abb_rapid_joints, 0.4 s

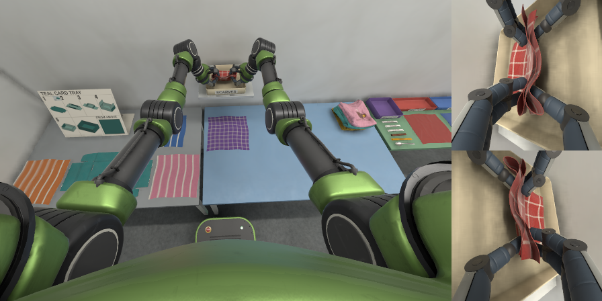R joints -3 60 40 23 -96 -15, 862 -74 1106, 62 51 -60, 70 -1 72, 2, tips 0 -9 144, 12 10 146, -12 10 146. L joints -7 63 34 23 -92 -13, 861 15 1106, 61 -53 -60, -70 1 -72, 0, tips 0 9 144, 12 -8 146, -12 -9 145. Torso joints 685. Base. Camera 102 -3 1672, 47 -2 -88, -4 -100 0
T_ROB_R: MoveAbsJ [-2.7,60.0,39.7,23.4,-95.9,-14.5], vmax, fine, tool0;
T_ROB_R: g_MoveTo 1.6;
T_ROB_R: Set_thumb [0.0,-9.0,144.1];
T_ROB_R: Set_index [11.5,9.8,145.8];
T_ROB_R: Set_middle [-11.5,9.5,145.9];
T_ROB_L: MoveAbsJ [-7.4,62.7,34.1,22.9,-92.2,-13.3], vmax, fine, tool0;
T_ROB_L: g_MoveTo 0.2;
T_ROB_L: Set_thumb [0.0,8.9,143.7];
T_ROB_L: Set_index [11.5,-7.8,145.5];
T_ROB_L: Set_middle [-11.5,-9.0,145.4];
Set_torso [685.4];
Set_base [0.0,0.0,0.0];

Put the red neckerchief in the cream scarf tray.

T_ROB_R: MoveAbsJ [-2.7,61.8,36.8,23.4,-94.9,-14.9], vmax, fine, tool0;
T_ROB_R: g_MoveTo 21.7;
T_ROB_R: Set_thumb [0.0,-21.4,145.4];
T_ROB_R: Set_index [11.5,20.5,146.4];
T_ROB_R: Set_middle [-11.5,20.2,146.4];
T_ROB_L: MoveAbsJ [-7.3,65.6,29.4,22.8,-90.4,-14.1], vmax, fine, tool0;
T_ROB_L: g_MoveTo 22.9;
T_ROB_L: Set_thumb [0.0,22.3,145.5];
T_ROB_L: Set_index [11.5,-21.1,146.8];
T_ROB_L: Set_middle [-11.5,-20.7,147.0];
Set_base [0.2,0.0,0.0];
